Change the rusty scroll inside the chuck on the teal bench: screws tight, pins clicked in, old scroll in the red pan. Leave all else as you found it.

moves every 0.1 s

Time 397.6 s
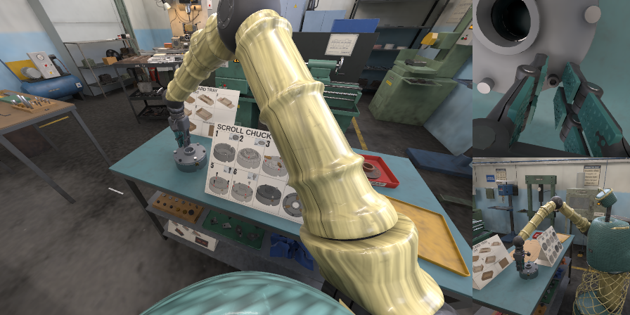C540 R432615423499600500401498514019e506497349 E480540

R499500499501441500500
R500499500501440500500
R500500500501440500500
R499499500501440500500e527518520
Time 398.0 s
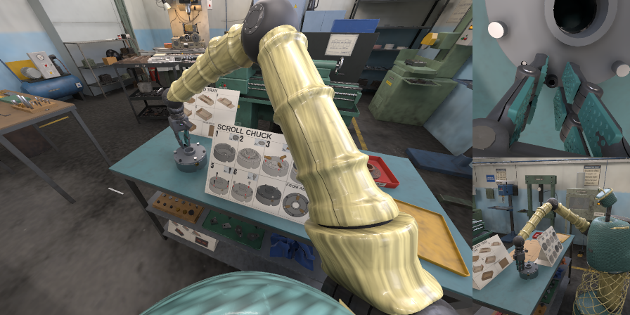C540 R432615423499600501420499440019e517502358 E480540

R499500499501441500500
R500500500500443500500
R500500499501443500500
R499500500501443500500e519518515
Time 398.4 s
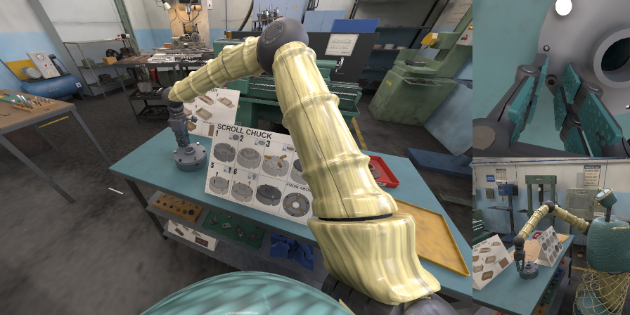C540 R432615423498600501495501400019e527509365 E480540

R500500500501444500500
R500500500501443500500
R500500499501444500500e515520513
R499500499501445500500
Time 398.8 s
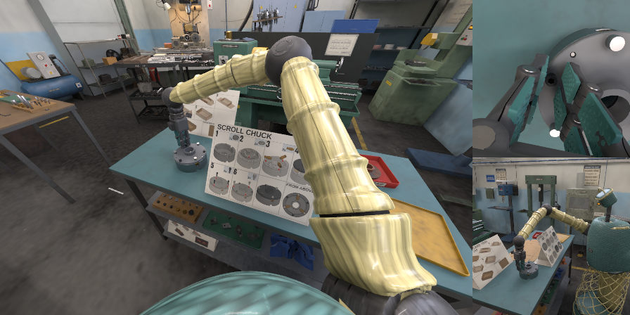C540 R432615423499600501578501437019e534517371 E480540

R500501501501445500500
R500501500501446500500e510517509
R499499499501446500500
R500500499501445500500e509517508
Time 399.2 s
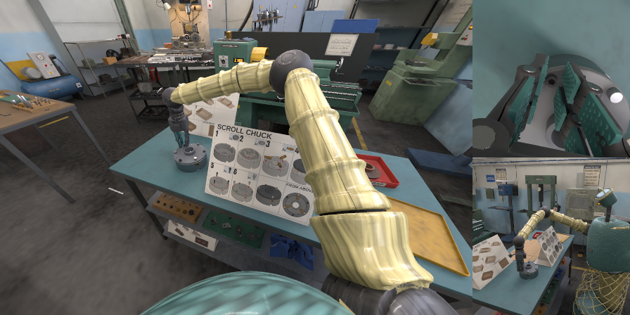C540 R432615423498600500599502513019e538525375 E480540

R500500500501448500500
R500500500501455500500e506514506
R499499500501466500500
R500500499500482500500
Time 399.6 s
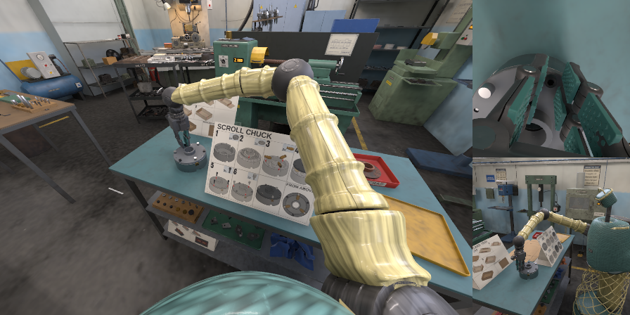C540 R432615423498600501574501567019e541530377 E480540

hold
R500500500
R500500500500500500500
hold
R500500500500507500481
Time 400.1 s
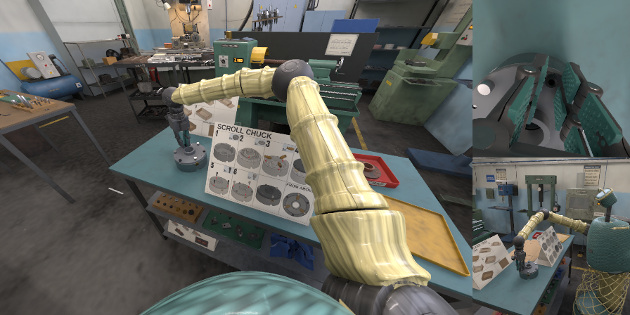C540 R432615423498600500573501568019e541530377 E480540

R500500500500526500500e497494498
R499500499499543500500
R499500500499551500500e493487494
R500500500499552500500
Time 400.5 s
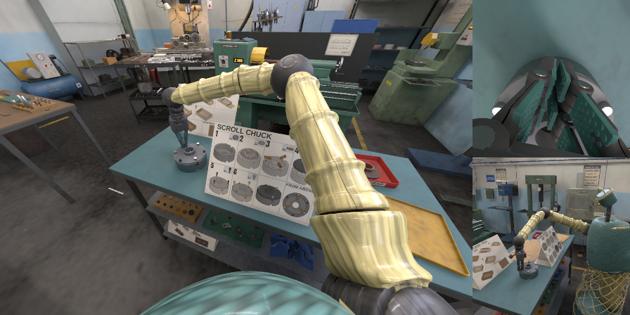C540 R432615423498600500598502521004e539526376 E480540

R500501500499553500500
R500501500499552500500e491485493
R500501500499552500500
R500501500499552500500e489484491
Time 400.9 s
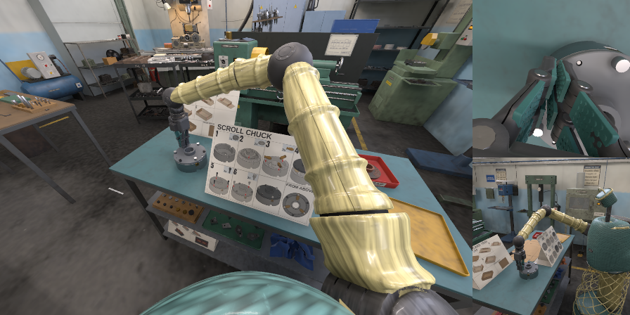C540 R432615423498600500589502454004e535520372 E480540

R500501500499552499500
R500501500499552499500e487485490
R500501500499552500500
R500501500499552500500
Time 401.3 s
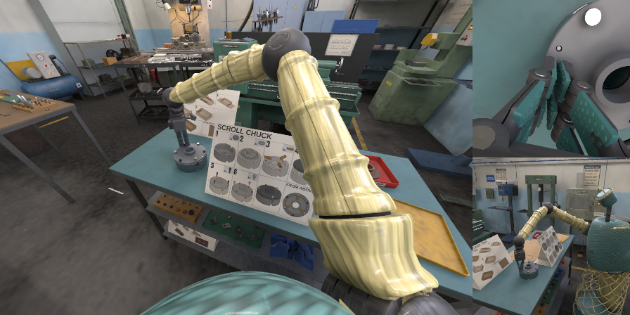C540 R432615423498600501521501402004e530513368 E480540

R500501500499552500500e484484487
R500501500499552500500
R500501500499552500500
R500501500499551499500e480486486
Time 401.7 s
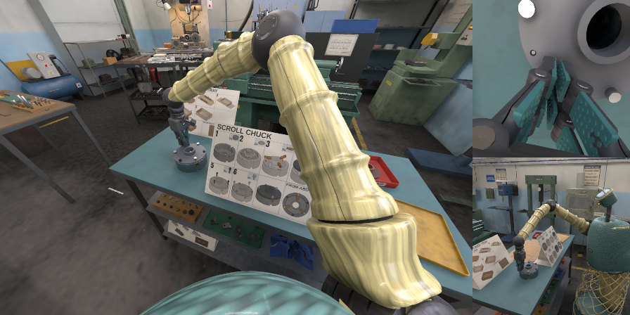C540 R432615423498600500446499416004e522505362 E480540

R500502500499551499500
R500502500499552500500
R501502500499552500500
R501502500499552499500e476490483
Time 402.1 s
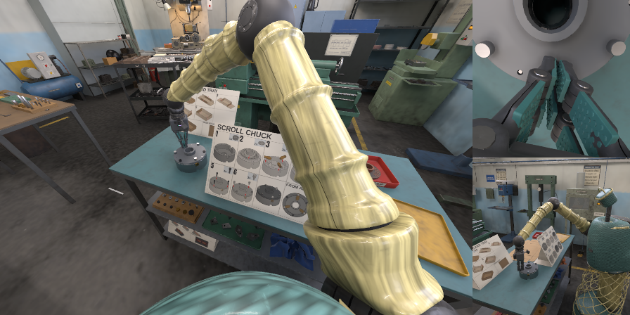C540 R432615423497600501403498478004e513500355 E480540

R501502500499552499500
R501502500499552499500
R501502500499552499500
R501502500499553499500e474496482
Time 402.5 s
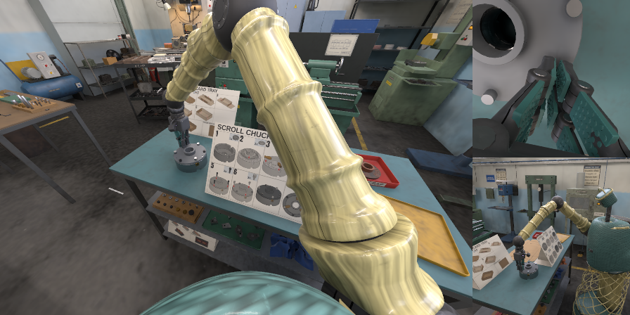C540 R432615423498600500415498552005e503496347 E480540

R501502500499553500500
R501502500499553500500
R501502500499553499500
R501502500499549499500
